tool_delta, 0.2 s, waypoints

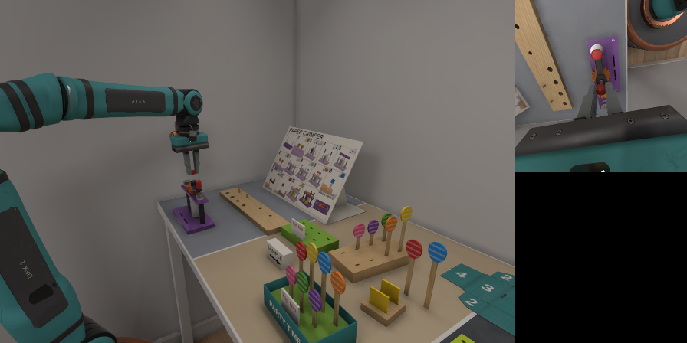R -229 293 942, -1 100 0, -83 0 -56, 17. Base. Camera 1281, -1 31 95, 100 4 0

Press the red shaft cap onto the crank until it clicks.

R500501501500500500493 B500500500
